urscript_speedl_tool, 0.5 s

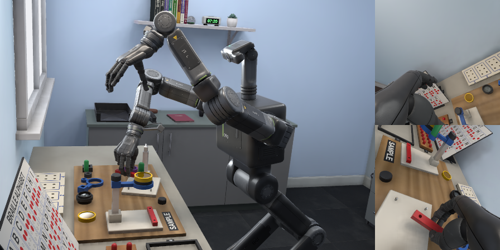R -184 595 1510, 0 100 1, -35 0 -94, 11, tips 15 34 124, 23 60 125, 6 60 125, -10 42 56, -22 41 51. L -167 225 1275, 0 100 0, 91 0 42, 96, tips 15 12 123, 21 -106 124, 4 -106 125, -13 -107 122, -28 -104 102. Base. Camera 669, 2 25 97, 100 -7 0

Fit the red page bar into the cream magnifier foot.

speedl(in_tool([0.122, 0.067, 0.024, 0.00, 0.00, -0.55]), a=5) # right
rq_move(255) # right
set_thumb([0.000, 0.000, 0.000]) # right
set_index([0.000, 0.000, 0.000]) # right
set_middle([0.000, 0.000, 0.000]) # right
set_ring([0.000, 0.000, 0.000]) # right
set_little([0.000, 0.000, 0.000]) # right
speedl(in_tool([-0.002, 0.000, 0.000, 0.00, 0.00, 0.00]), a=5) # left
rq_move(0) # left
set_thumb([0.000, 0.000, 0.000]) # left
set_index([0.000, 0.000, 0.000]) # left
set_middle([0.000, 0.000, 0.000]) # left
set_ring([0.000, 0.000, 0.000]) # left
set_little([0.000, 0.000, 0.000]) # left
set_base([0.000, 0.000, 0.000])
